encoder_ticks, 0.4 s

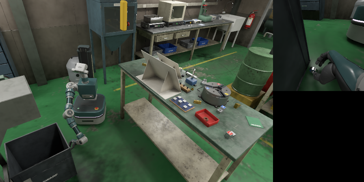R joints 68 -2 -122 40 -98 100 31, 541 -130 39, 29 -50 -82, -86 -51 1, 26, tips 15 27 124, 23 68 125, 6 68 124, -10 40 66, -22 39 60. Torso joints 13. Base. Camera 1679 434 1618, -81 8 -58, 6 100 6
2827,2031,656,2508,937,3186,2399,26,15,27,124,23,68,125,6,68,124,-10,40,66,-22,39,60,13,0,0,2048

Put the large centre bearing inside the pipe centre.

2778,2015,698,2418,872,3174,2348,28,15,25,125,23,68,126,6,68,125,-10,40,67,-21,39,59,15,0,0,2048
